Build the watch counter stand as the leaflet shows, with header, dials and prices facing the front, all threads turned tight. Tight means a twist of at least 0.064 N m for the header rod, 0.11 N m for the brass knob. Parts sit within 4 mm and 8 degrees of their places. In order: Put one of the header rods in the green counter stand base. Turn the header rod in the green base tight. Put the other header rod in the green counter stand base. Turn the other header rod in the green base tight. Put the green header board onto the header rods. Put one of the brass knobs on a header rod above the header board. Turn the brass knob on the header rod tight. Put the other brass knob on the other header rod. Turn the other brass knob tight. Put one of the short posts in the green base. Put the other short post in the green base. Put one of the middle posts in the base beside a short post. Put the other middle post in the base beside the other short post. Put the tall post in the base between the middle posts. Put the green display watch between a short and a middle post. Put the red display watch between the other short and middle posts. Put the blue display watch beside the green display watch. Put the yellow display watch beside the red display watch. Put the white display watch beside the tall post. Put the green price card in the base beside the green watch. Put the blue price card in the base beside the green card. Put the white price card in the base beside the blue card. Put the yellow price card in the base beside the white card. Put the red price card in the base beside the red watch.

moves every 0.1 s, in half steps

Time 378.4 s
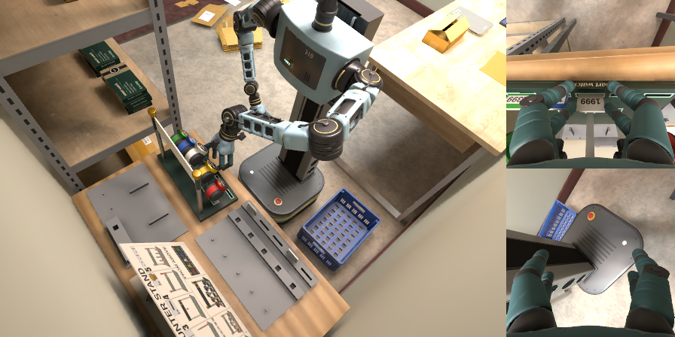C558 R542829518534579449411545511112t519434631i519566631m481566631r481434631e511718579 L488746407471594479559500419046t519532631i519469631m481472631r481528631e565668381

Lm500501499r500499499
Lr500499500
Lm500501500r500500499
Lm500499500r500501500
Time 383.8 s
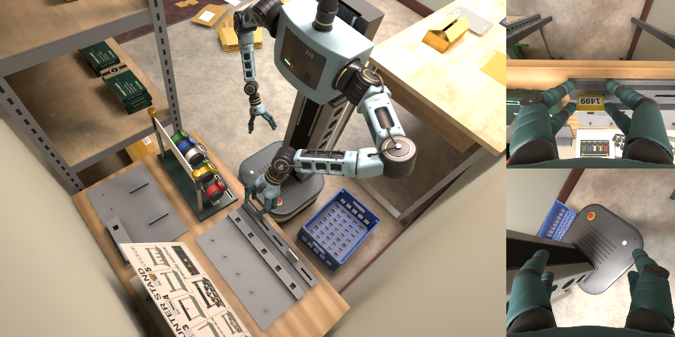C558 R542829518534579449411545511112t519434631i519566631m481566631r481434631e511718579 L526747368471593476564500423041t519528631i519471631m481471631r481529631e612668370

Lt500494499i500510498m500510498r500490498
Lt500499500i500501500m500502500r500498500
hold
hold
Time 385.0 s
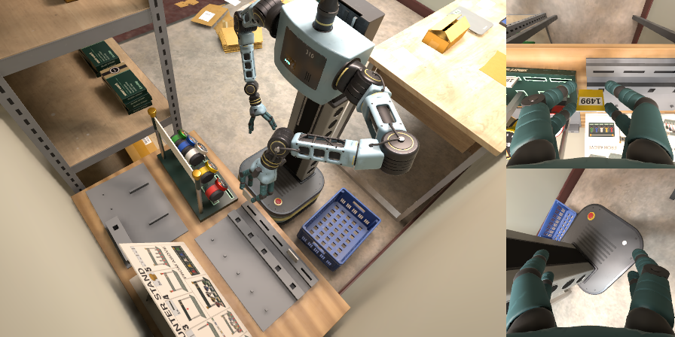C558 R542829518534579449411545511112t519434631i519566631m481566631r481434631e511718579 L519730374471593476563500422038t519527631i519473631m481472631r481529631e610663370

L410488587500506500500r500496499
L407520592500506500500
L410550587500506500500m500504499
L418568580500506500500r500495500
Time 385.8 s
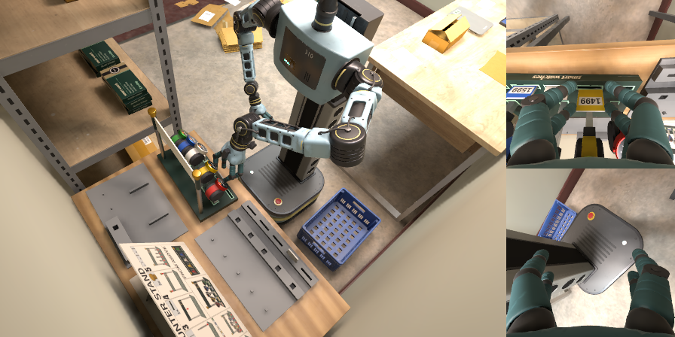C558 R542829518534579449411545511112t519434631i519566631m481566631r481434631e511718579 L497741395470593478559500419038t519527631i519473631m481472631r481528631e578664375

Lr500495499
hold
Lr500494499
hold
Lm500506499
hold
L502498499
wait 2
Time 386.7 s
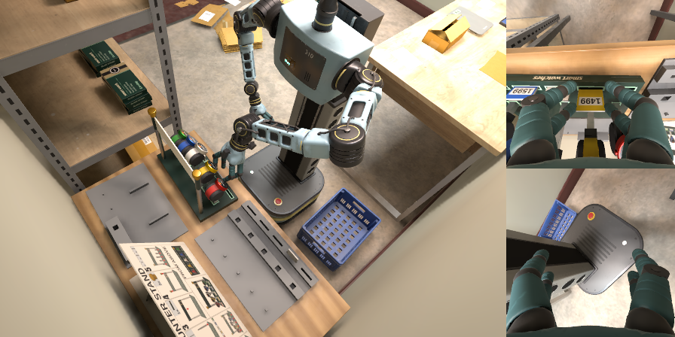C558 R542829518534579449411545511112t519434631i519566631m481566631r481434631e511718579 L497742395470593478559500419038t519527631i519473631m481472631r481528631e578665375

hold
L504500499501500502500r500493498
L504500499503500503500m500507499
L505500497509500506500e516502494
L505500497512500511500
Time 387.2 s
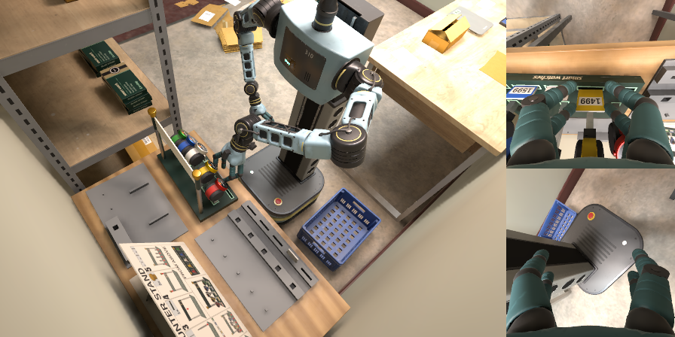C558 R542829518534579449411545511112t519434631i519566631m481566631r481434631e511718579 L497742395469593479559502419038t519527631i519473631m481472631r481528631e579665374

L505504495512500511500
L505508495510500509500r500493499
L505508495m500508499
L503506497501500502500
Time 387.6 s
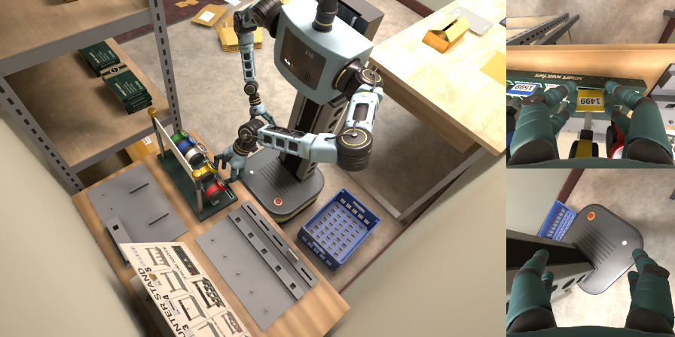C558 R542829518534579449411545511112t519434631i519566631m481566631r481434631e511718579 L497743394464592485559510420038t519527631i519473631m481472631r481528631e583666373

L501506502493500496500
L499508504488500491500
L499508506484500490500
L499506506486500490500m500509499
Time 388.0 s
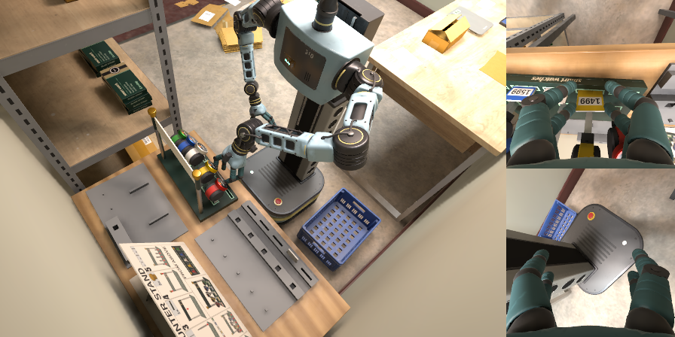C558 R542829518534579449411545511112t519434631i519566631m481566631r481434631e511718579 L497744394466592482559506419038t519527631i519473631m481471631r481528631e580666374

hold
hold
Lm500509498
hold
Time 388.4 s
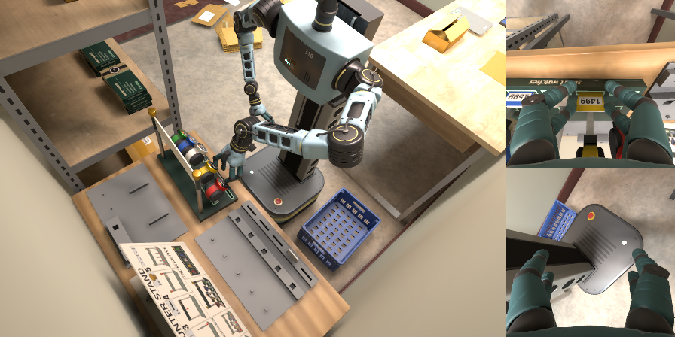C558 R542829518534579449411545511112t519434631i519566631m481566631r481434631e511718579 L497745395469592477559500419038t519527631i519473631m481472632r481528631e577666375

hold
L502506500m500509498
L502510500t500506500i500494500m500503498r500499499
L502512500m500502498
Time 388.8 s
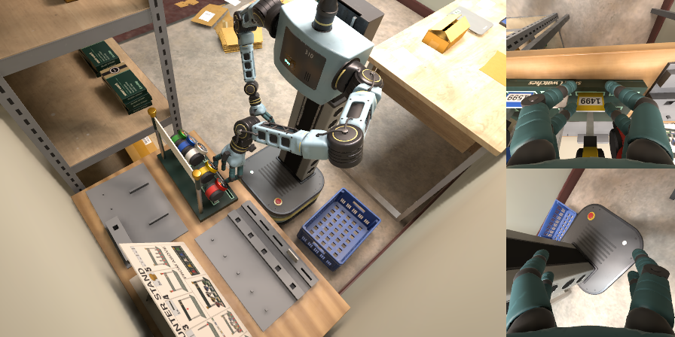C558 R542829518534579449411545511112t519434631i519566631m481566631r481434631e511718579 L497745395469592477559500419038t519527631i519473631m481472631r481528631e577666375

L502510500r500500499
Lm500501499
L502504500m500499500r500501500
hold
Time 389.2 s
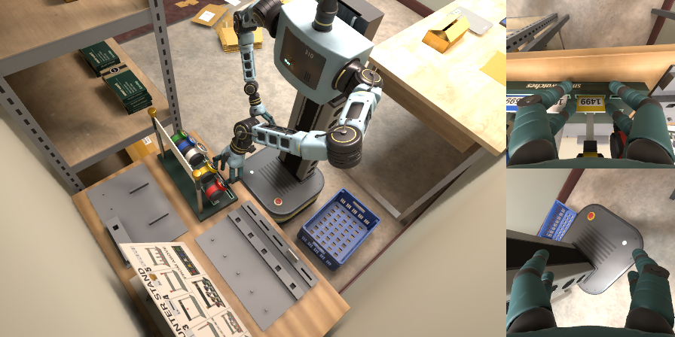C558 R542829518534579449411545511112t519434631i519566631m481566631r481434631e511718579 L497747395469592477559500419049t519533631i519468631m481471630r481530631e577667375

Lm500498500r500502500
Lm500498500r500502500
Lm500497501r500503500
Lm500497501
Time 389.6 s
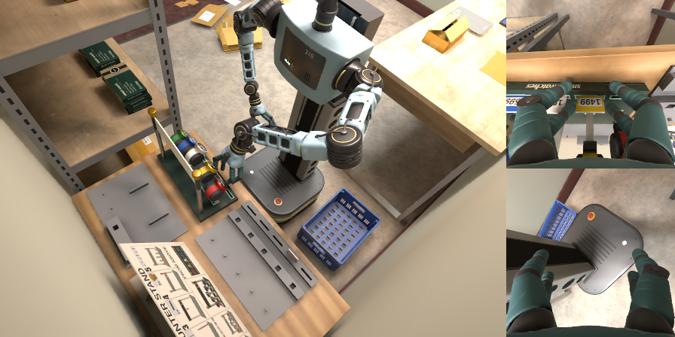C558 R542829518534579449411545511112t519434631i519566631m481566631r481434631e511718579 L497747395469592477559500419049t519533631i519468631m481470630r481532631e577667375

Lm500496501
Lm500496501
L502498500m500496501
L505498503m500496501
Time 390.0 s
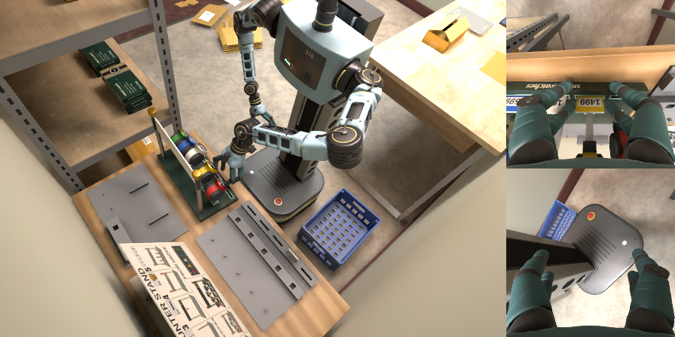C558 R542829518534579449411545511112t519434631i519566631m481566631r481434631e511718579 L497747395469592477559500419049t519533631i519468631m481469631r481533631e577667375

L509498504m500496501
L515498508m500496500
L520496509m500498500e509488498
L528490505m500500499e516486496
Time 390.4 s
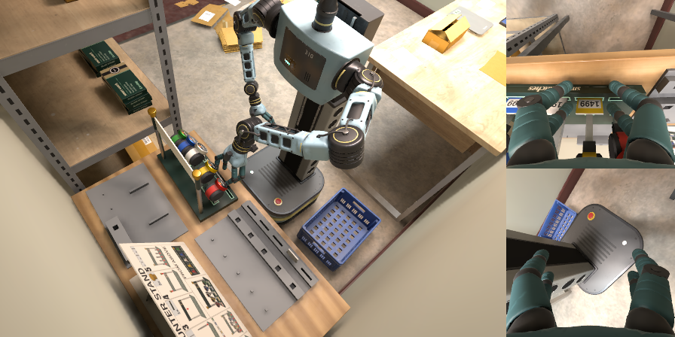C558 R542829518534579449411545511112t519434631i519566631m481566631r481434631e511718579 L499746396469592477559500419049t519533631i519467631m481465631r481533631e578666375

L536482497t500501500i500499500
L555472479
L578466460500498498500m500501500
L606460438
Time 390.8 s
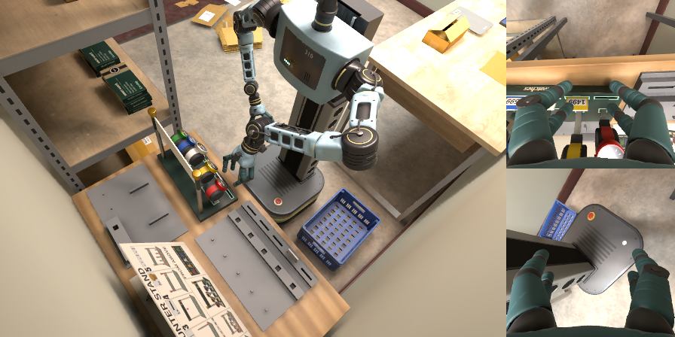C558 R542829518534579449411545511112t519434631i519566631m481566631r481434631e511718579 L508742392469592477559500419051t519534631i519467631m481466631r481533631e586664372

L628456425500496498500
L641456416
L644456411500496500500
L636464402
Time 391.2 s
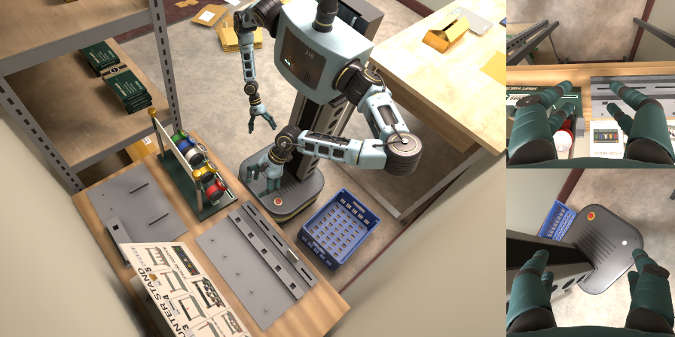C558 R542829518534579449411545511112t519434631i519566631m481566631r481434631e511718579 L529735378469592477560500420051t519534631i519467631m481467631r481533631e614665370

L625476391500496498500
L608492375500496498500
L593506361
L581516349500496498500
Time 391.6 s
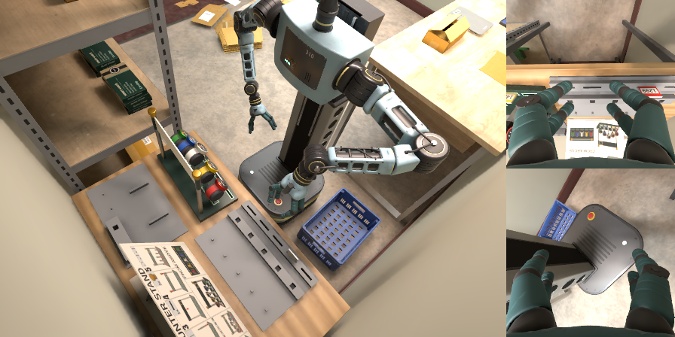C558 R542829518534579449411545511112t519434631i519566631m481566631r481434631e511718579 L546734359470593477561501421051t519534631i519467631m481467631r481533631e637672377

L573522343499496498500
L565524349499496498500
L557526366498496500500
L544526398498496500500
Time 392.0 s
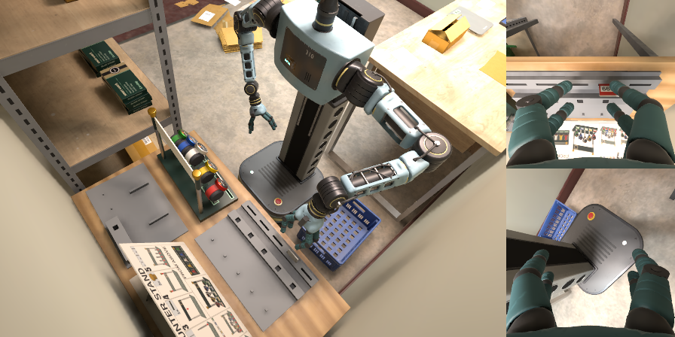C558 R542829518534579449411545511112t519434631i519566631m481566631r481434631e511718579 L556738336470593477563501422051t519534631i519467631m481467631r481533631e641674380

L531524427
L519520459
L509514482
hold
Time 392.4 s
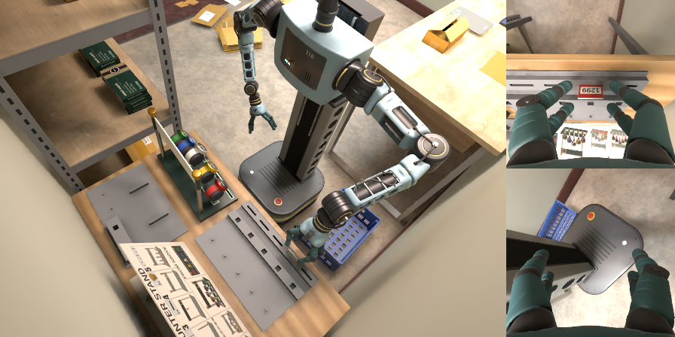C558 R542829517534579449411545511112t519434631i519566631m481566631r481434631e511718579 L559741328471593477564500423051t519534631i519467631m481467631r481533631e639674379

hold
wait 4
L499498504
hold
hold
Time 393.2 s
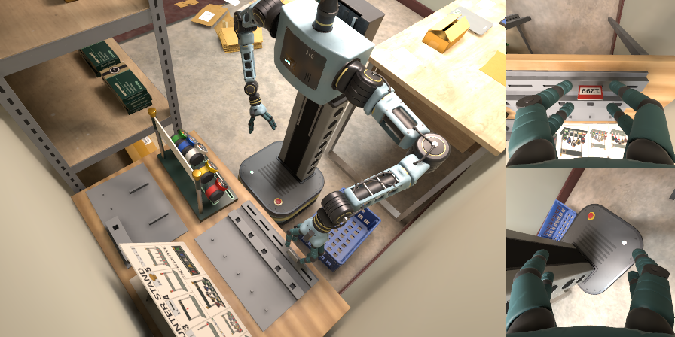C558 R542829518534579449411545511112t519434631i519566631m481566631r481434631e511718579 L559741328471593476564500423051t519534631i519467631m481467631r481533631e639674379

hold
hold
L500504502
L500508502
L500518500
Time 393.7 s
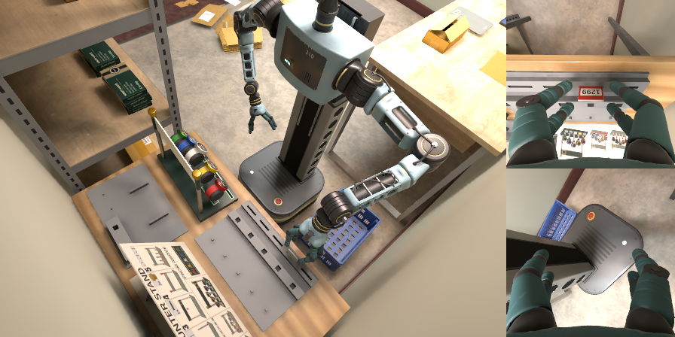C558 R542829518534579449411545511112t519434631i519566631m481566631r481434631e511718579 L558742329471593476564500423051t519534631i519467631m481467631r481533631e639674379

L500524500
L502524500
L501520502
L501512502
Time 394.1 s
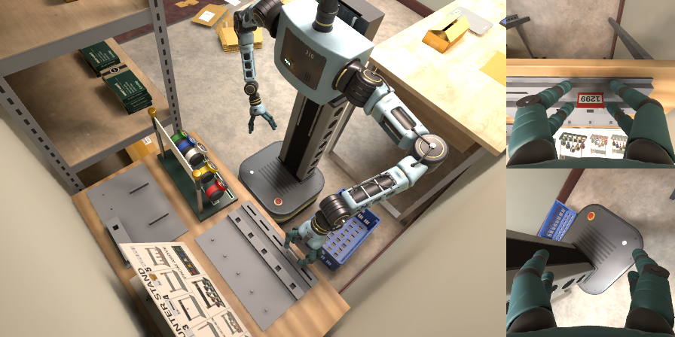C558 R542829518534579449411545511112t519434631i519566631m481566631r481434631e511718579 L558746328471593476564500423051t519534631i519467631m481467631r481533631e638674378

L500506502
hold
hold
hold
Lt500495500i500505500m500505500r500495500
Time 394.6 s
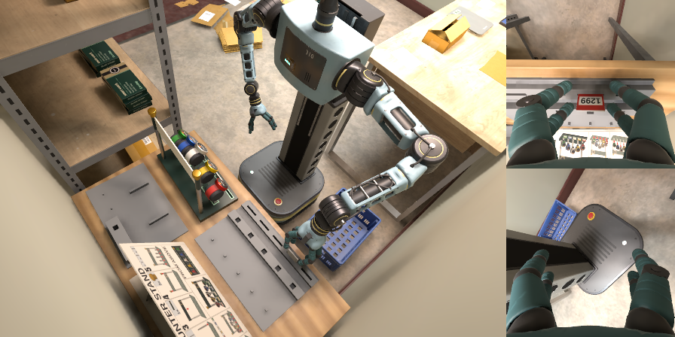C558 R542829518534579449411545511112t519434631i519566631m481566631r481434631e511718579 L558747328471593476564500423050t519534631i519467631m481467631r481533631e638674378

hold
Lt500495500m500505500
Li500504500m500504500r500496500
L501500502t500494499i500509498m500510498r500490498
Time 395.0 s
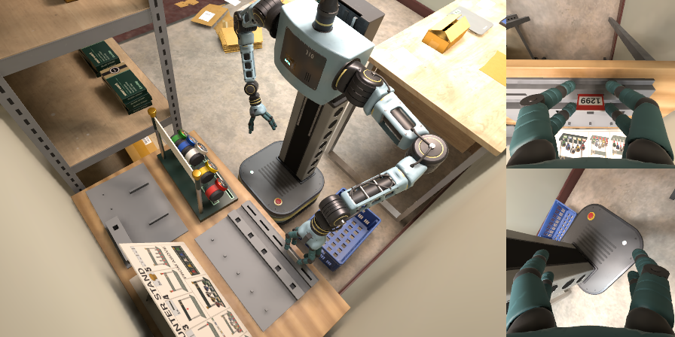C558 R542829518534579449411545511112t519434631i519566631m481566631r481434631e511718579 L558747328471593476564500423039t519528631i519472631m481471631r481529631e638674378

Lt500491498i500515496m500516496r500484496
Lt500501500i500499500m500501500r500499500
Li500494502r500500501
hold
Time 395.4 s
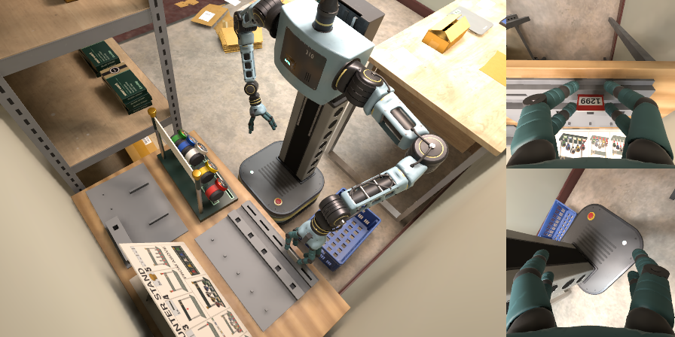C558 R542829518534579449411545511112t519434631i519566631m481566631r481434631e511718579 L559747329471593476564500423035t519527631i519475630m481471631r481529631e638674378

hold
Lm500502500r500498500
Lr500497500
L500496502m500503500
L500488502
L500474502
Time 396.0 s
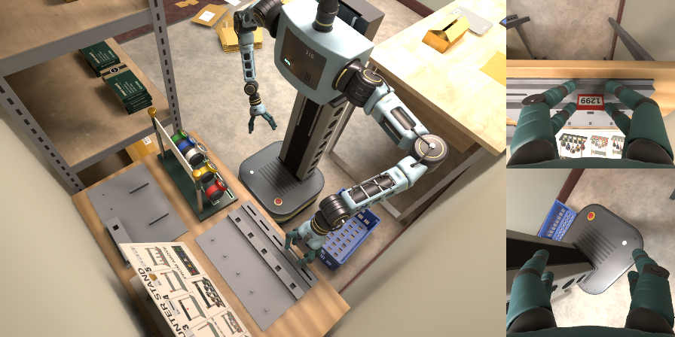C558 R542829518534579449411545511112t519434631i519566631m481566631r481434631e511718579 L558746329471593476564500423039t519528631i519473631m481471631r481529632e638674378

L497450505r500496499
L489432512m500503500
L472430530m500504499
L452444552
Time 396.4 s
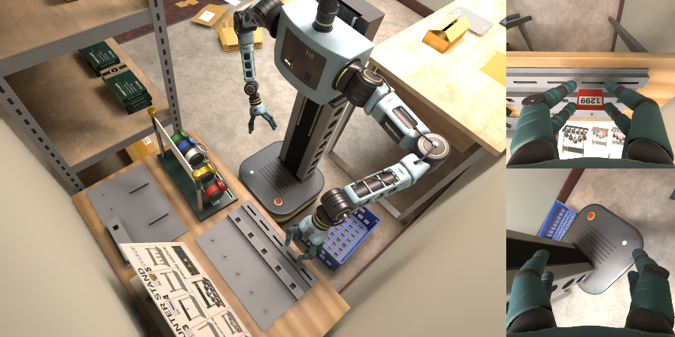C558 R542829517534579449411545511112t519434631i519566631m481566631r481434631e511718579 L558739329471593476564500423039t519528631i519473631m481471632r481528631e639674379

L425466578500502500500
Re502500500 L405488598500504500500r500496499e449474473
L391502613m500504499
L385508619500504500500m500505499
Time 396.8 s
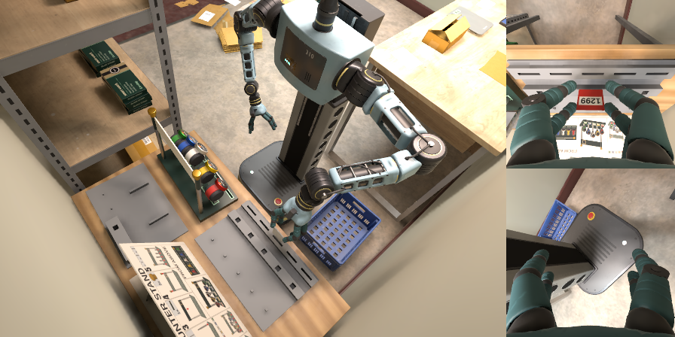C558 R542829518534579449411545511112t519434631i519566631m481566631r481434631e511718579 L543734344471593476563500422039t519528631i519473631m481471631r481528631e632671375

L384512623500504500500r500495499
L382514625500506500500
L382516625e370472477
L384516625501506502500e363476488
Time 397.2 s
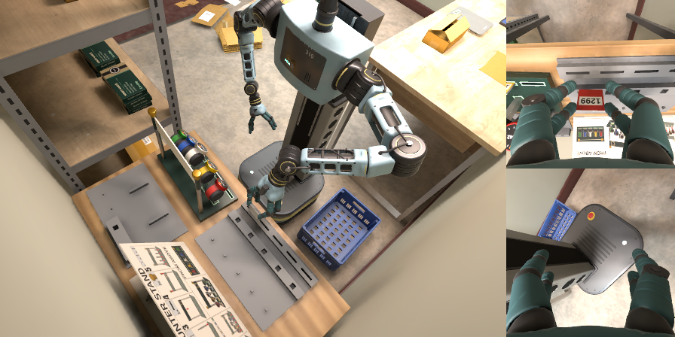C558 R542829518534579449411545511112t519434631i519566631m481566631r481434631e511718579 L525736363471593476561499421039t519528631i519473631m481472631r481528631e614666370

L394516616
L408518601501504502500
L431518575m500506499r500494499
L452518550
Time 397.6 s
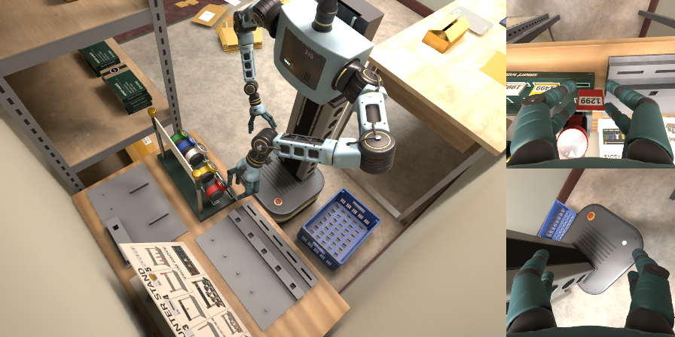C558 R542829518534579449411545511112t519434631i519566631m481566631r481434631e511718579 L509739380470593477560499420039t519528631i519473631m481472631r481528631e595664370

L476516529502502500500
L490512514
L499508506
hold
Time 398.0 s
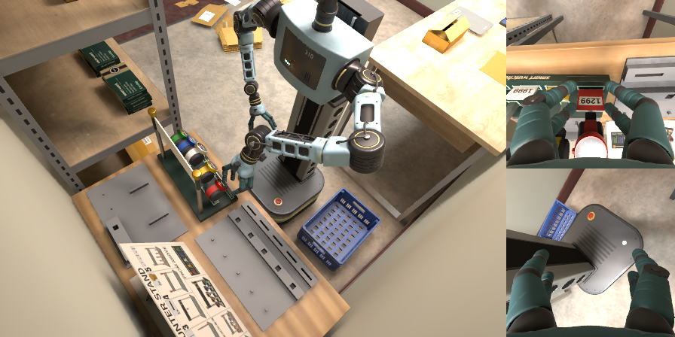C558 R542829518534579449411545511112t519434631i519566631m481566631r481434631e511718579 L506742383470593478559500419039t519528631i519473631m481472631r481528631e590665371

hold
Lm500507499r500493498
hold
hold
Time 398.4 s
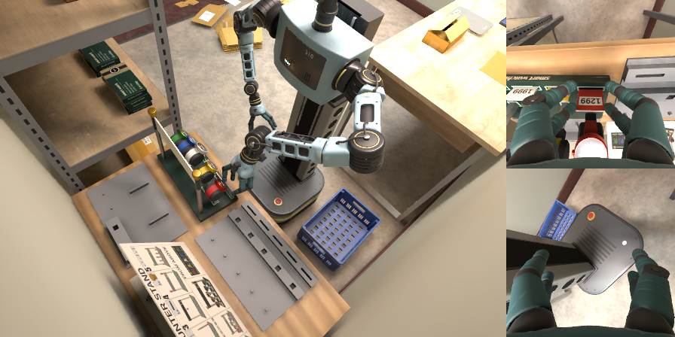C558 R542829518534579449411545511112t519434631i519566631m481566631r481434631e511718579 L506742383470593478559500419039t519528631i519473631m481472631r481528631e590665371

hold
hold
L502498499
Lm500508499r500493499
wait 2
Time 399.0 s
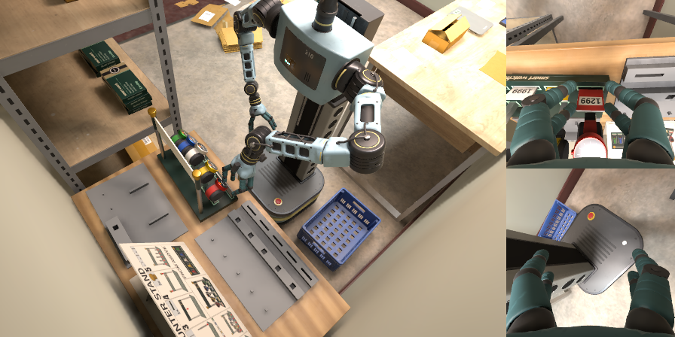C558 R542829518534579449411545511112t519434631i519566631m481566631r481434631e511718579 L506742383470593478559500419039t519528631i519473631m481472631r481528631e590665371

hold
L502500500501500502500m500508498
L504500501505500505500
L504500499508500508500
L505500497512500511500r500492499
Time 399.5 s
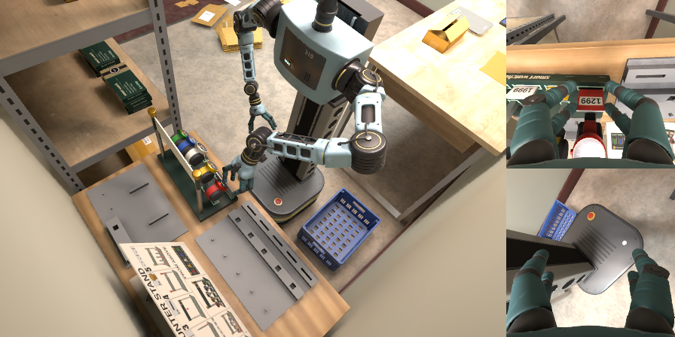C558 R542829518534579449411545511112t519434631i519566631m481566631r481434631e511718579 L506742383468593480559503419039t519528631i519473631m481472631r481528631e592666371

L505504495512500509500
L505506497510500509500
L505506497
L504506499r500491499
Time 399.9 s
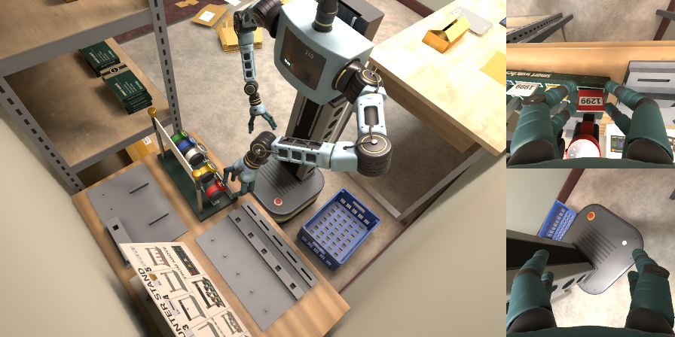C558 R542829518534579449411545511112t519434631i519566631m481566631r481434631e511718579 L506743382464592485559510420039t519528631i519473631m481472631r481528631e596667370

L501508502495500495500
L499508504488500491500
L497508505485500488500
L497506505486500490500r500491498
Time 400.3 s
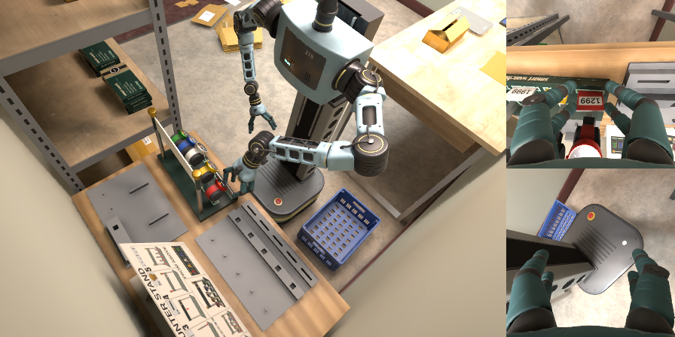C558 R542829518534579449411545511112t519434631i519566631m481566631r481434631e511718579 L506744382466592482559506419039t519528631i519473631m481472631r481528632e593667370

hold
hold
Lm500509498
hold
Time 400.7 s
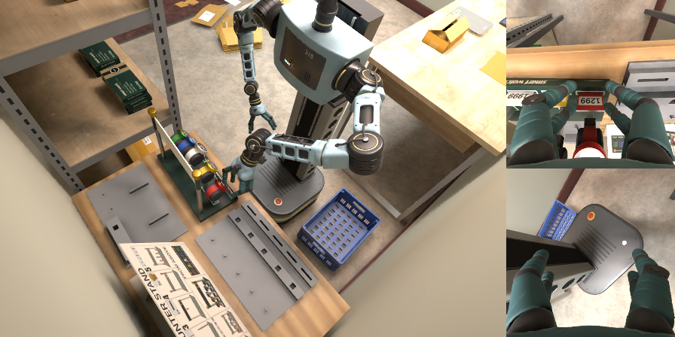C558 R542829518534579449411545511112t519434631i519566631m481566631r481434631e511718579 L506745383469593478559500419039t519528631i519473631m481472631r481528632e590667371

hold
L502504500r500491497e496494501
L501510502t500505501i500494500m500503499r500497498
L502512500m500502499r500498498
L501510502t500504500m500502499r500499499
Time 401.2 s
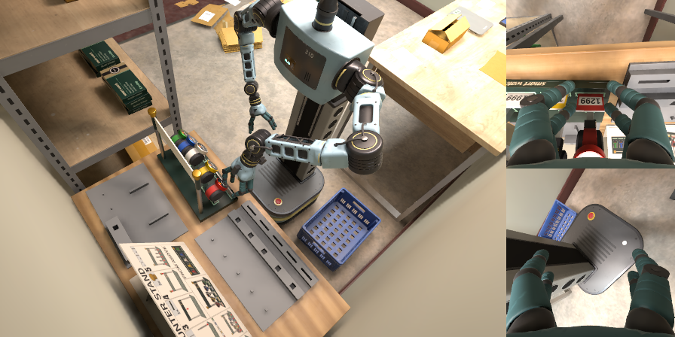C558 R542829518534579449411545511112t519434631i519566631m481566631r481434631e512717579 L506746383469593478559500419046t519531631i519469631m481471631r481528631e589666371

L502506500m500501499r500499499
Lm500500499r500500499
Lm500499500
Lm500499500r500501500
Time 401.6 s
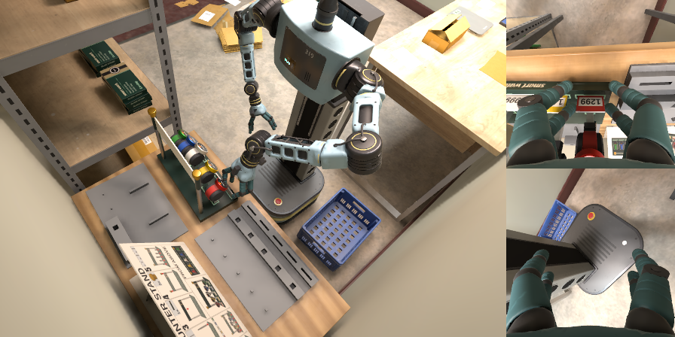C558 R542829518534579449411545511112t519434631i519566631m481566631r481434631e512717579 L506747383469593478559500419049t519533631i519467631m481471630r481529630e589667371

Lm500498500r500502501
Lr500503501
Lm500497501
Lm500497501
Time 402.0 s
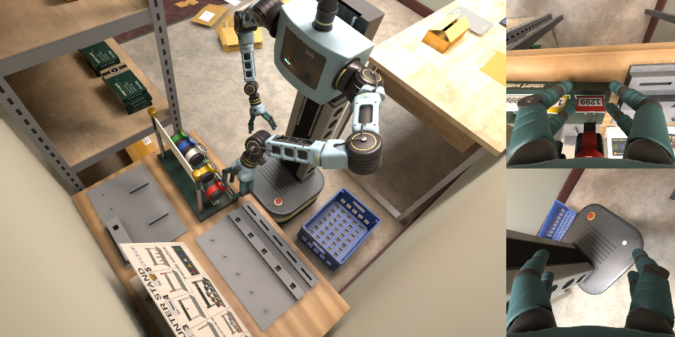C558 R542829518534579449411545511112t519434631i519566631m481566631r481434631e512717579 L506747383469593478559500419049t519533631i519467631m481470630r481532631e589667371

Lm500497501
L501498502m500497501
L505498503m500497501
L509498506m500497500
